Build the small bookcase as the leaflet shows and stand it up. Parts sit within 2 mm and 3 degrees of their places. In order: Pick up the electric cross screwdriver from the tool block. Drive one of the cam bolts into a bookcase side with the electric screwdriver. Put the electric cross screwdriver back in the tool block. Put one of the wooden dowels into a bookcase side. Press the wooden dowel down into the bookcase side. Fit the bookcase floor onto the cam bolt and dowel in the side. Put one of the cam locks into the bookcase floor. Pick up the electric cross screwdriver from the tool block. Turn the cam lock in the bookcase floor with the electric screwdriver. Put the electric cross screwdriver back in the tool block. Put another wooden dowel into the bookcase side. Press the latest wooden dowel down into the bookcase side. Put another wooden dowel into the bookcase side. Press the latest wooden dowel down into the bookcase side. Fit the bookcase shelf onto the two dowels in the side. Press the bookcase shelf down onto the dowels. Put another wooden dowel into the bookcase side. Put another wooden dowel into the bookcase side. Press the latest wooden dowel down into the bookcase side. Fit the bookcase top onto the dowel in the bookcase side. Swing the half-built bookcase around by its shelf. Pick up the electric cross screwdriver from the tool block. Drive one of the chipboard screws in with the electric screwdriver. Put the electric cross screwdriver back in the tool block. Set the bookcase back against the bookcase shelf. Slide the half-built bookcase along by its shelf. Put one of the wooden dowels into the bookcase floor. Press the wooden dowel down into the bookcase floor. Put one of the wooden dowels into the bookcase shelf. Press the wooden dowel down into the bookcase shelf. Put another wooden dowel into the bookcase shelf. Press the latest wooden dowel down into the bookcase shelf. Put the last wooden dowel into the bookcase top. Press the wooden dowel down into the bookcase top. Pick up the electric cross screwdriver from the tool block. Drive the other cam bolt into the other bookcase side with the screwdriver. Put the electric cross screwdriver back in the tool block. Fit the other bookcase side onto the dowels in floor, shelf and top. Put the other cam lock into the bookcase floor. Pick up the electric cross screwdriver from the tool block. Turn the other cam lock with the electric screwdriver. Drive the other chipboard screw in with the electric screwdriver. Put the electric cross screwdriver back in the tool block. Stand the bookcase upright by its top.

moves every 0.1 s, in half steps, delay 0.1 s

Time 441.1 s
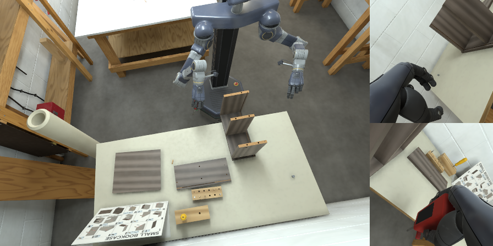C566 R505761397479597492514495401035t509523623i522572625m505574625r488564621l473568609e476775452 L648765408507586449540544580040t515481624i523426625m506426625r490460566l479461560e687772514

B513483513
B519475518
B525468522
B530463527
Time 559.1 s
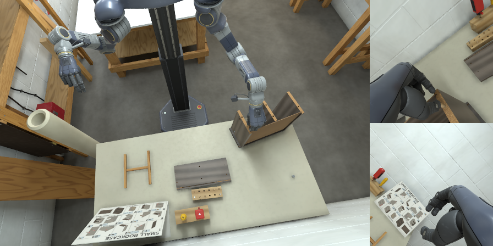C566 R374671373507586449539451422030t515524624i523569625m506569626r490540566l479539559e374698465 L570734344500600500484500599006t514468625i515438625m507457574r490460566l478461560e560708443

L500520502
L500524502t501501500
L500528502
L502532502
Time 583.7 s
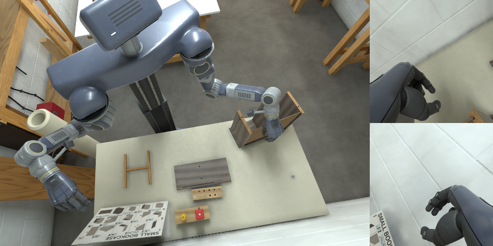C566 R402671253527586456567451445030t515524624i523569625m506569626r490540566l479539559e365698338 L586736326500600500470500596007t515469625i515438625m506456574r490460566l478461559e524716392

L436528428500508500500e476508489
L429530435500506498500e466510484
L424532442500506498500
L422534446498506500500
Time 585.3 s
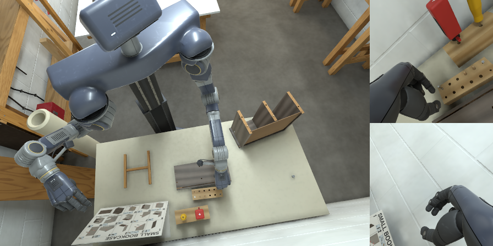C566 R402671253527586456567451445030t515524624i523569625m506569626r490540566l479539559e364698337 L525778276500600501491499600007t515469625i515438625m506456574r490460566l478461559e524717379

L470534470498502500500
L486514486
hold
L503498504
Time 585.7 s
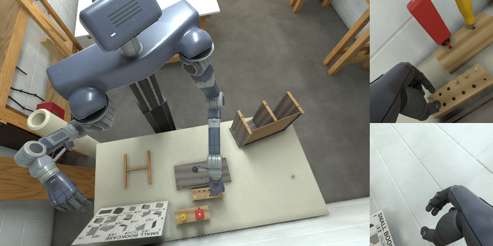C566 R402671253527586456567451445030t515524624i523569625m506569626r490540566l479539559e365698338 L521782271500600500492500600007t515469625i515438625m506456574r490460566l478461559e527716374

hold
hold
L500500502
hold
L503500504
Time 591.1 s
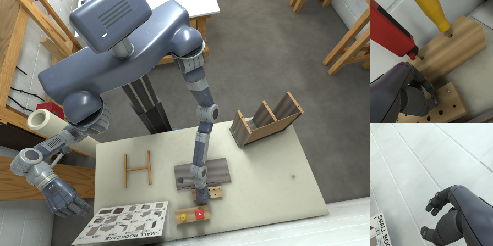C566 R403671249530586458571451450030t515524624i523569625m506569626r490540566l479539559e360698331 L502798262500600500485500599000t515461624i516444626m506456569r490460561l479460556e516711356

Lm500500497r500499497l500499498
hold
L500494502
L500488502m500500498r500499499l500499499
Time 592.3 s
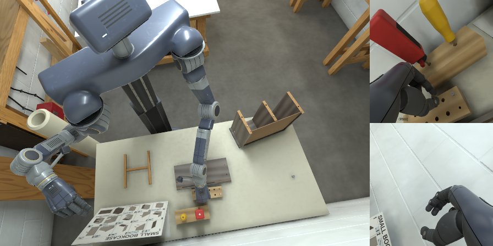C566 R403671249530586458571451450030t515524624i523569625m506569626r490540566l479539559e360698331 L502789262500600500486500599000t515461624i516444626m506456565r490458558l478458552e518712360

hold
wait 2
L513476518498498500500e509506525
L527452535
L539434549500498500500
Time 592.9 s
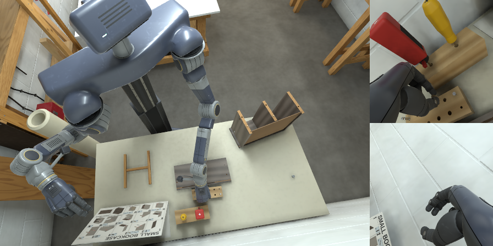C566 R403672249530586458571451450030t515524624i523569625m506569626r490540566l479539559e360698331 L504785264500600499485501599000t515461624i516444626m506456565r490458558l478458552e520714366

L544424557502496500500
L546420558
L546420558500498500500
L546420558500496500500
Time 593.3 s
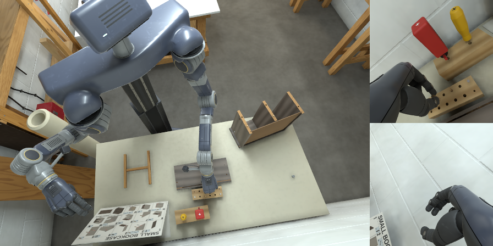C566 R403671250530586458571450450030t515524624i523569625m506569626r490540566l479539559e360698331 L514769276500600499483501598000t515461624i516444626m506456565r490458558l478458552e513718382

L548422558
L556426559502496500500
L564432558502496500500
R501498504 L568436559502496500500
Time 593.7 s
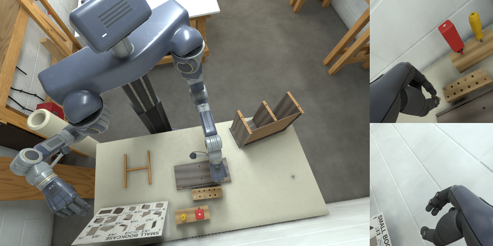C566 R403671249530586458571450450030t515524624i523569625m506569626r490540566l479539559e360698331 L525752288500600499479501598000t515461624i516444626m506456565r490458558l478458552e504719388

L570438559502496500500
L570440557500496500500
L572442557500496500500
L575448561502496500500e537496507
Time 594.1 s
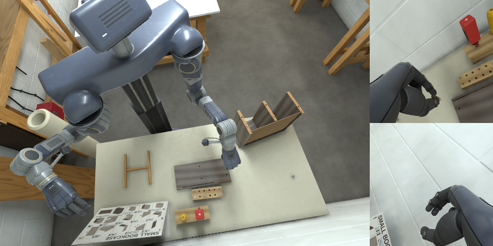C566 R403671250530586458571451450030t515524624i523569625m506569626r490540566l479539559e360698331 L541739300500600499476501597000t515461624i516444626m506456565r490458558l478458552e505719388

L577456564502496500500e542494511
L579464566500496500500
L581468566500496500500
L581468566500494500500
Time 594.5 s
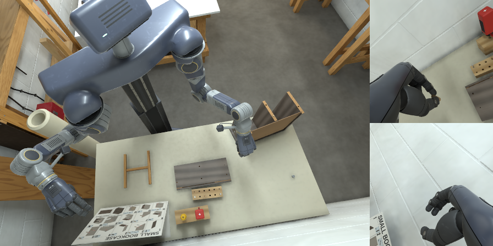C566 R403671250530586458571451450030t515524624i523569625m506569626r490540566l479539559e360698331 L558729313500600499473501596000t515461624i516444626m506456565r490458558l478458552e513718391

L580470568
L571476575500496500500t502492498
L560482587500494500500
L549488596502494500500
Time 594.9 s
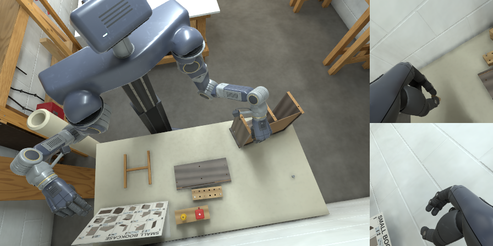C566 R403671250530586458571451450030t515524624i523569625m506569626r490540566l479539559e360698331 L575724329500600499470501595000t515462624i516444626m506456565r490458558l478458552e519716394

L542494599502494500500e504494528
L540498600500494500500
L542504601500496500500
L545516597500496500500
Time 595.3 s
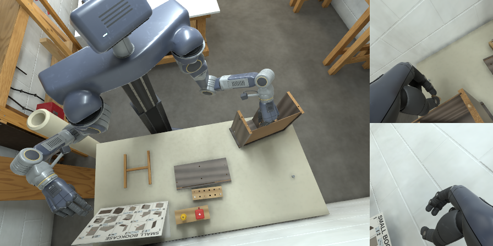C566 R403671250530586458571451450030t515524624i523569625m506569626r490540566l479539559e360698331 L584723350500600499466501594000t516462625i516444626m506456565r490458558l478458552e520715399

L547528593500494500500
L546536589500494500500
L546538585502494500500
L540534571502496500500
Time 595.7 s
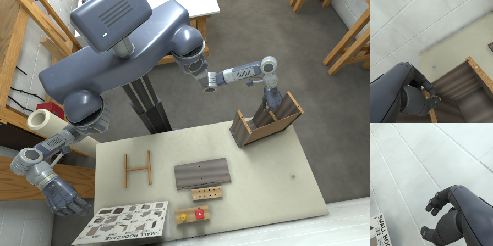C566 R403671250530586458571451450030t515524624i523569625m506569626r490540566l479539559e360698331 L595729370500600499462501592000t516462625i516444626m506456565r490458558l478458552e522713403

L529526555500496500500
L514512530
hold
L498498500
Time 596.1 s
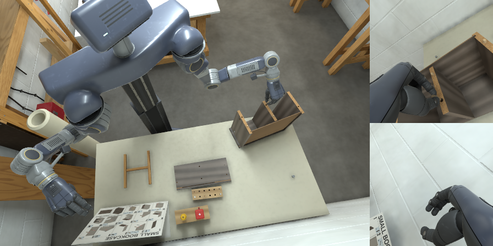C566 R404671250530586458571451450030t515524624i523569625m506569626r490540566l479539559e360698331 L600734380500600499460501592000t516462625i516444626m506456565r490458558l478458552e523712405

hold
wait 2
L498500500
L498500498
hold
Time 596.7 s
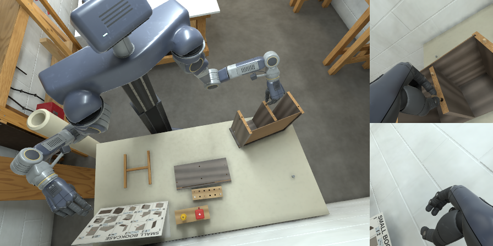C566 R403671250530586458571451450030t515524624i523569625m506569626r490540566l479539559e360698331 L600734380500600499460501592000t516462625i516444626m506456565r490458558l478458552e523712405

hold
hold
L498502502
L499506504
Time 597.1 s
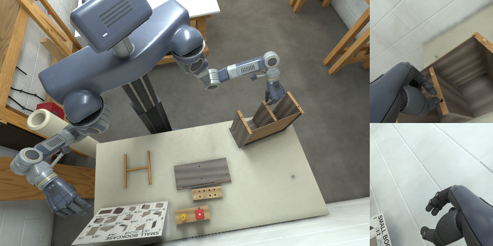C566 R403671250530586458571451450030t515524624i523569625m506569626r490540566l479539559e360698331 L600734379500600499460501592000t516462625i516444626m506456565r490458558l478458552e523712405

L498506502
L498506502
L498504500
L498504500
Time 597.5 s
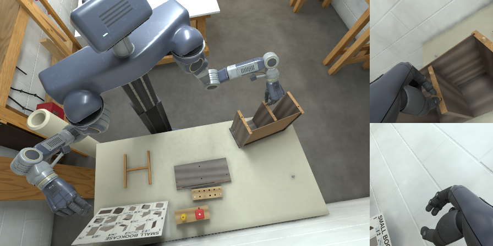C566 R403671250530586458571451450030t515524624i523569625m506569626r490540566l479539559e360698331 L600736380500600499460501592000t516462625i516444626m506456565r490458558l478458552e522712405

L498504500
L498504502
L498504502
L500504502
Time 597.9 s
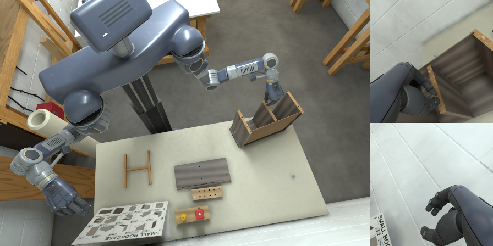C566 R403671250530586458571451450030t515524624i523569625m506569626r490540566l479539559e360698331 L600737380500600499460501592000t516462625i516444626m506456565r490458558l478458552e522713405

hold
L498502500
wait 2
Lt500494498i501506498
Lt500498499i500502499
Lt500501500i500499500
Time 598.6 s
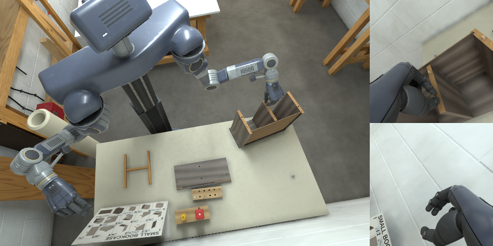C566 R403671250530586458571451450030t515524624i523569625m506569626r490540566l479539559e360698331 L600737380500600499460501592000t516462625i516444625m506456565r490458558l478458552e522713404

Lt500502500i500497500
Lt500503500i500496500
Lt500504500i499495500
Lt500505500m500501503r500502503l500500502
Lt499504500m500502504r500503504l501502505
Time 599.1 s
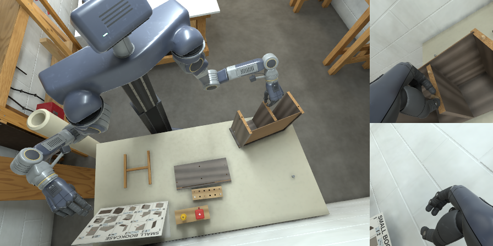C566 R403671250530586458571451450030t515524624i523569625m506569626r490540566l479539559e360698331 L600737380500600499460501592004t516466625i516439625m506456565r490459558l478458553e522713404

Lm500501507r500501506l500501503
Ll500500503
Lm500499504r500499503l500500502
Lm500500502r500500502
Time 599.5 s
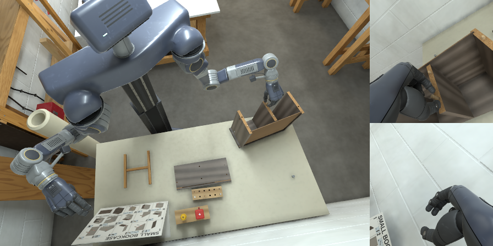C566 R403671250530586458571451450030t515524624i523569625m506569626r490540566l479539559e360698331 L600737380500600499460501592006t515469625i515438626m506457572r490460564l478459557e522713404

L500496502m500500502r500500502
L500490502l500501501
L500484502m500499501
L500480502
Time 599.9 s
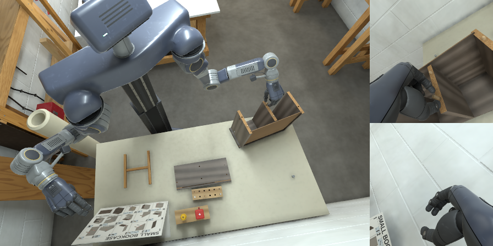C566 R403671250530586458571451450030t515524624i523569625m506569626r490540566l479539559e360698331 L600735380500600499460501592006t515469625i515438626m507457574r490460566l478461559e523712405

L500482500l501500501
L501488494e505496507
L505494489
L506500487
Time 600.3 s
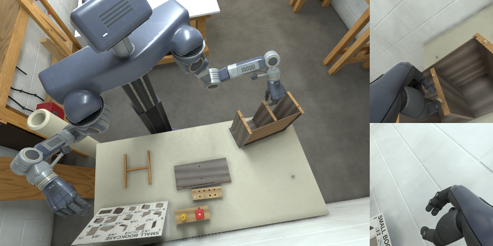C566 R403671250530586458571451450030t515524624i523569625m506569626r490540566l479539559e360698331 L601733379500600499460501592007t515469625i515438626m507456574r490460566l479461560e524711406

L506502485
hold
L500498498
hold
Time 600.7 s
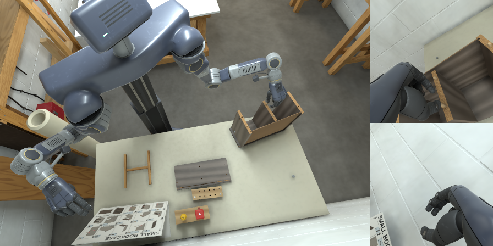C566 R403671250530586458571451450030t515524624i523569625m506569626r490540566l479539559e360698331 L602733376500600499460501592007t515469625i515438626m507456574r490460566l479461560e525711406

hold
L498502502
hold
L498504500
L498506500
L498508500
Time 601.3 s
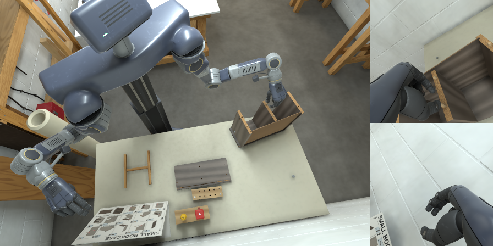C566 R403671250530586458571451450030t515524624i523569625m506569626r490540566l479539559e360698331 L602734376500600499460501592007t515469625i515438626m507456574r490460566l479461560e524711405

L498510502
L500516502
L500520502
L500524500
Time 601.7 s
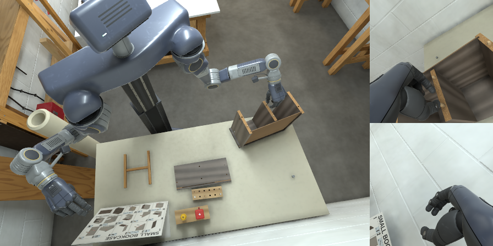C566 R403671250530586458571450450030t515524624i523569625m506569626r490540566l479539559e360698331 L602735377500600499460501592006t515468624i515438626m507456574r490460566l479461560e524712405

L500528500
L500532500t501502501
L502536498t501503501
L502538498t501504501
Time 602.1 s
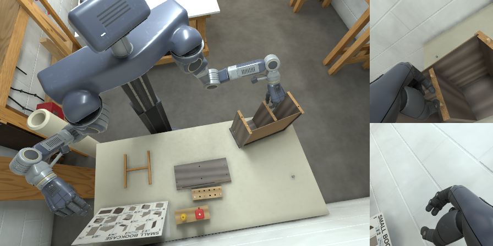C566 R402671250530586458571450450030t515524624i523569625m506569626r490540566l479539559e360698331 L601736377501600500460501591004t514466624i515438626m507456574r490460566l479461560e523712405

L502542498t501505501
L502548498
L501550496t502506503
L501546496
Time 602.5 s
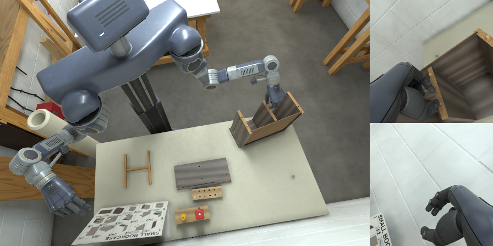C566 R402671250530586458571450450030t515524624i523569625m506569626r490540566l479539559e360698331 L601738377502600500459500591004t515466622i515438626m507456574r490460566l479461560e523712404

L503544496t502507504
Lt502508504
Lt502509503
Lt501510503
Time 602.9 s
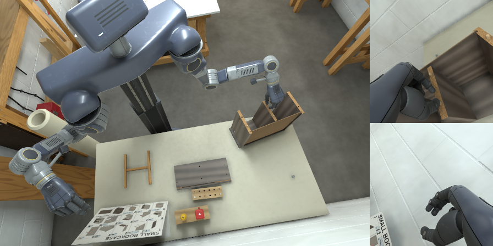C566 R402671250531585458571450450030t515524624i523569625m506569626r490540566l479539559e360698331 L602738377502600500459500591003t515465624i515438626m507456574r490460566l479461560e523712404

L501548496t501510503
L501550496t501511503
L499552496
L499554496
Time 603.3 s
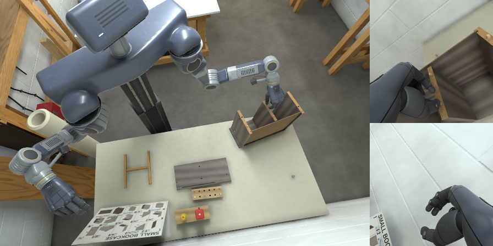C566 R402671250530585458571450450030t515524624i523569625m506569626r490540566l479539559e360698331 L602738377502600501459500591004t515466624i515438626m507456574r490460566l479461560e523712404

Lt501512503
hold
Lt501513503
hold
L502548498t501514503
L502536498
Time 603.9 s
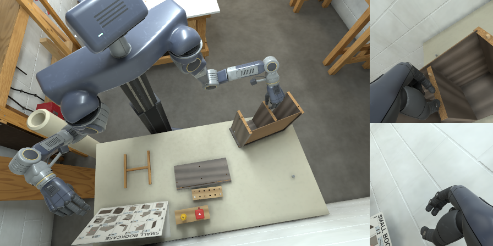C566 R402671250530585458571450450030t515524624i523569625m506569626r490540566l479539559e360698331 L602739377502600501460500591005t515467624i515438626m507456574r490460566l479461560e523712404

L502522498t501514502
L500506500t501514502
L498492500
L498476502498500500500
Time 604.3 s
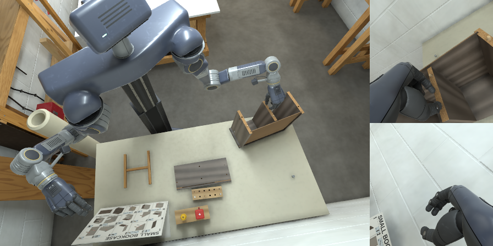C566 R404671250530586458571451450030t515524624i523569625m506569626r490540566l479539559e360698331 L602738376500600500460500592016t516478626i515438626m507456574r490460566l479461560e523712404

L494462499t500495499
L481460478t499490498
L468460454500502500500t499490498
L457456435500504500500t500494499e491506491
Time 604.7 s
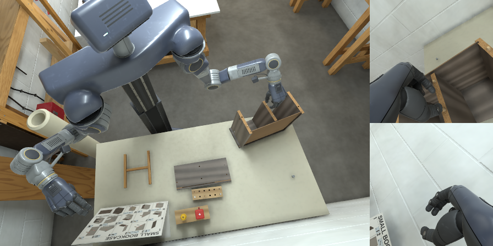C566 R403671250530586458571450450030t515524624i523569625m506569626r490540566l479539559e360698331 L599730372500600500460500592010t515472625i515438626m507456574r490460566l479461560e524712403

L451452424t500497500e492506489
L450460416500502500500e494506483
L452472410500504500500t500499500
L453486403
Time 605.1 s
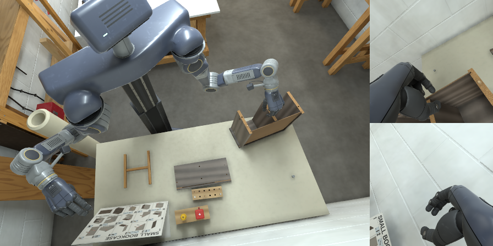C566 R403671250530586458571451450030t515524624i523569625m506569626r490540566l479539559e360698331 L588721353501600500462500593007t515469625i515438626m507456574r490460566l479461560e523713400

L455498401500502500500
L451510406500504500500
L444522411
L437530418498502500500
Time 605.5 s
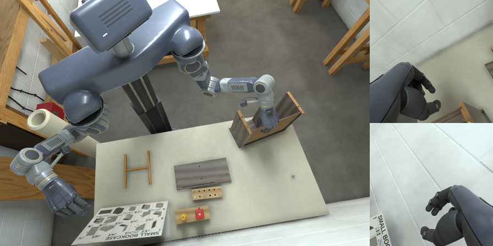C566 R403671250530586458571451450030t515524624i523569625m506569626r490540566l479539559e360698331 L577723332500600501464499593007t515469625i515438626m507456574r490460566l479461560e520715394

L431536424498502500500
L430542431
L429550437500502500500
L428558445500504500500
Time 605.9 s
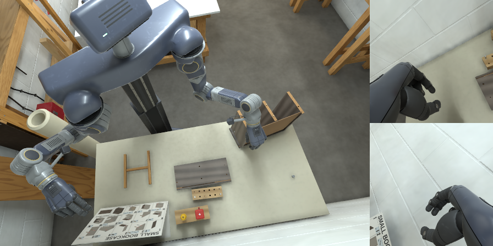C566 R403671250530586458571451450030t515524624i523569625m506569626r490540566l479539559e360698331 L562732316500600500466500594007t515469625i515438626m507456574r490460566l479461560e510718390

L427564451
L427566453
L429568455498502500500
L437574454
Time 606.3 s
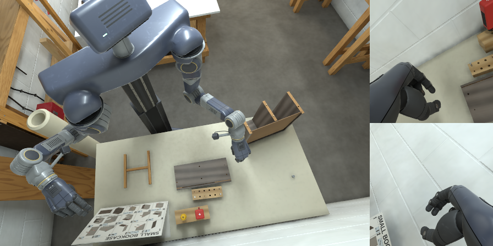C566 R403671250530586458571451450030t515524624i523569625m506569626r490540566l479539559e360698331 L546747305500600500468500595007t515469625i515438626m507456574r490460566l479461560e496720389

L447580453500502498500
L455584453500502498500
L459588453
L461588453498502500500
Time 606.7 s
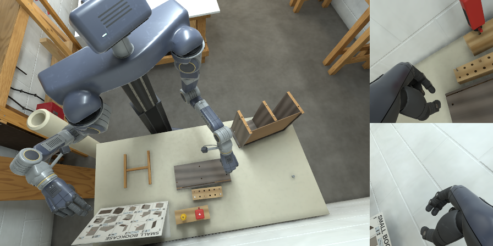C566 R403671250530586458571451450030t515524624i523569625m506569626r490540566l479539559e360698331 L535765294501600501469499595007t515469625i515438626m507456574r490460566l479461560e496720389

L463584452e563498492
L468572460
L480556472500500500500
L488528485
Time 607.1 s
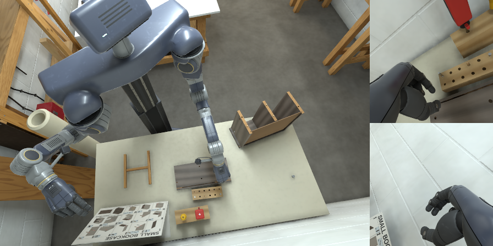C566 R403671249530586458571451450030t515524624i523569625m506569626r490540566l479539559e360698331 L528782285500600501470499595007t515469625i515438626m507456574r490460566l479461560e509719386

hold
L500498502
hold
B500501499
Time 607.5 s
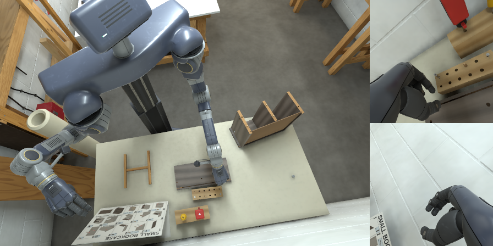C566 R403671250530586458571450450030t515524624i523569625m506569626r490540566l479539559e360698331 L527782284500600500470500595007t515469625i515438626m507456574r490460566l479461560e510719386

B504507489
B510518472
B516529457
B517532452
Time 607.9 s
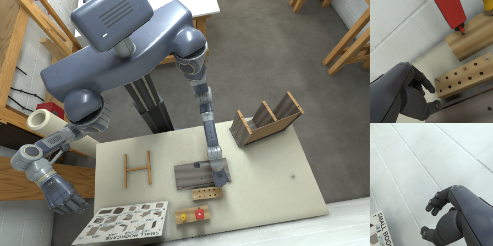C566 R400672254527586456567450444030t515524624i523569625m506569626r490540566l479539559e365698338 L527782279501600500477500597007t515469625i515438626m507456574r490460566l479461560e518719382

B515528458
B509518474
hold
hold
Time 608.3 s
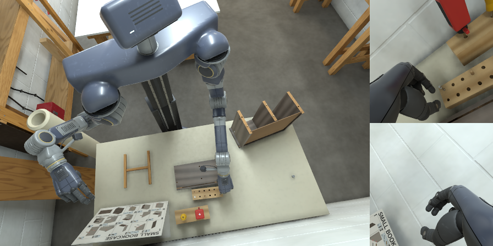C566 R405671259522586454562451439030t515524624i523569625m506569626r490540566l479539559e372698346 L532783273500600500486500599007t515469625i515438626m507456574r490460566l479461560e529719376

hold
hold
hold
hold
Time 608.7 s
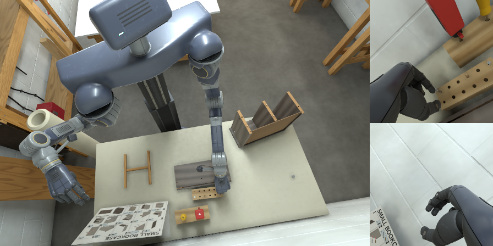C566 R400672259524586454562450439030t515524624i523569625m506569626r490540566l479539559e371698346 L529782273501600500486500599007t515469625i515438626m507456574r490460566l479461560e528719376

hold
hold
hold
hold
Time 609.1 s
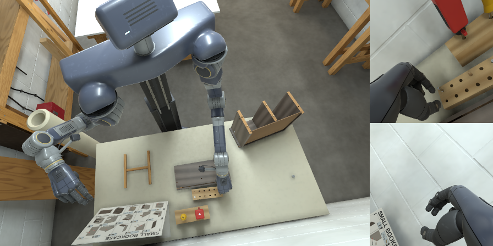C566 R402671259523586454562451439030t515524624i523569625m506569626r490540566l479539559e372698346 L530782273500600500485500599007t515469625i515438626m507456574r490460566l479461560e528719376

L477510491
L455524478
L437532468
L427536463
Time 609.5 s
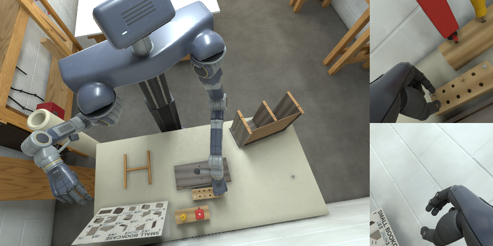C566 R402671259523586454562451439030t515524624i523569625m506569626r490540566l479539559e372698346 L521787269501600501486499599007t515469625i515438626m507456574r490460566l479461560e532717370

L433532467
L446522475498498500500
L470510488
hold
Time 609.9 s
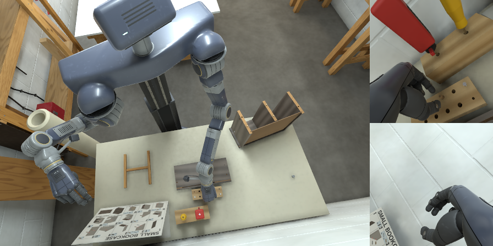C566 R401671259523586454562451439030t515524624i523569625m506569626r490540566l479539559e372698346 L509792263501600500485500599007t515469625i515438626m507456574r490460566l479461560e532715359

hold
hold
hold
hold
